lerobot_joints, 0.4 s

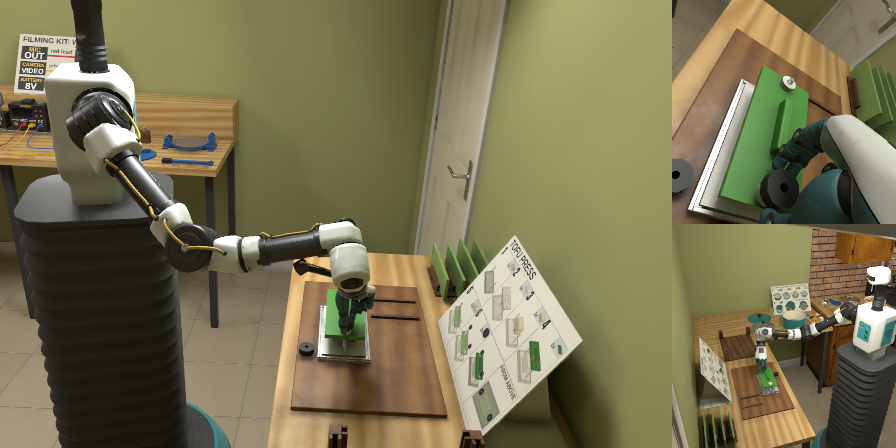R joints 35 36 65 65 -94 -72, 507 -428 109, 0 -1 -100, 47 88 -1, 35, tips 15 21 124, 23 71 126, 6 71 126, -10 40 66, -21 39 60. Torso joints 462. Base. Camera 174 -1401 816, 26 87 -42, 96 -26 6
{"j1.pos": 35.4, "j2.pos": 36.4, "j3.pos": 64.6, "j4.pos": 65.4, "j5.pos": -93.7, "j6.pos": -71.8, "grip.pos": 36, "thumb_x.pos": 14.9, "thumb_y.pos": 21.3, "thumb_z.pos": 124.3, "index_x.pos": 23.4, "index_y.pos": 71.0, "index_z.pos": 125.7, "middle_x.pos": 6.2, "middle_y.pos": 71.5, "middle_z.pos": 125.7, "ring_x.pos": -9.8, "ring_y.pos": 40.3, "ring_z.pos": 65.8, "little_x.pos": -21.1, "little_y.pos": 38.9, "little_z.pos": 59.7, "t1.pos": 462.1, "forward.pos": 0.0, "left.pos": 0.0, "turn_left.pos": 0.0}

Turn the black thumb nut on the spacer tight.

{"j1.pos": 50.2, "j2.pos": 31.6, "j3.pos": 42.8, "j4.pos": 56.4, "j5.pos": -104.7, "j6.pos": -98.9, "grip.pos": 16, "thumb_x.pos": 14.8, "thumb_y.pos": 23.7, "thumb_z.pos": 124.4, "index_x.pos": 23.5, "index_y.pos": 69.0, "index_z.pos": 125.8, "middle_x.pos": 6.1, "middle_y.pos": 68.0, "middle_z.pos": 124.9, "ring_x.pos": -9.8, "ring_y.pos": 40.4, "ring_z.pos": 65.8, "little_x.pos": -20.8, "little_y.pos": 38.9, "little_z.pos": 59.7, "t1.pos": 462.1, "forward.pos": 0.0, "left.pos": 0.1, "turn_left.pos": 0.0}
